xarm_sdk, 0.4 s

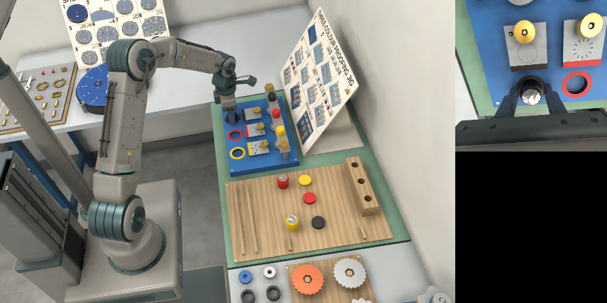R 371 458 33, 0 0 -100, 0 -100 0, 44. Base. Camera 400 -576 1037, -4 66 -75, 99 -10 -14
arm.set_servo_cartesian([371.0, 458.0, 33.0, -179.9, -0.1, 0.0])
arm.set_gripper_position(343)
base.move(0.0, 0.0, 0.0)

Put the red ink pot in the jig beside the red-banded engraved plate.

arm.set_servo_cartesian([371.1, 458.0, 33.1, -179.8, -0.2, 0.0])
arm.set_gripper_position(319)
